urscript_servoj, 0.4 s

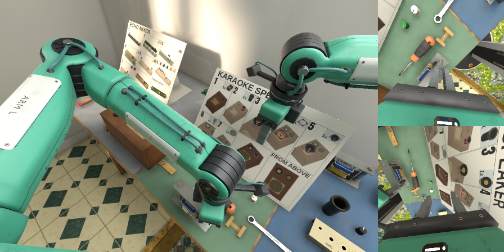R joints 115 45 -107 123 -75 82 23, 465 -176 224, 0 -1 -100, 78 -63 0, 50. L joints 95 7 -104 129 85 -76 -157, 300 -37 92, 0 0 -100, -99 15 0, 12. Torso joints 582. Base. Camera 135 5 593, 68 5 -73, 8 -100 0
servoj([2.0001, 0.7921, -1.8598, 2.1428, -1.3104, 1.4391, 0.3997]) # right
rq_move(140) # right
servoj([1.6563, 0.1212, -1.8222, 2.2467, 1.4846, -1.3333, -2.7407]) # left
rq_move(227) # left
set_torso([0.582])
set_base([0.000, 0.000, 0.0000])

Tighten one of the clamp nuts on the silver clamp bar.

servoj([2.0029, 0.7922, -1.8578, 2.1414, -1.3063, 1.4419, 0.3984]) # right
servoj([1.6539, 0.1249, -1.8145, 2.2456, 1.4911, -1.3393, -2.3363]) # left
rq_move(195) # left
set_torso([0.580])
set_base([0.000, 0.000, -0.0002])
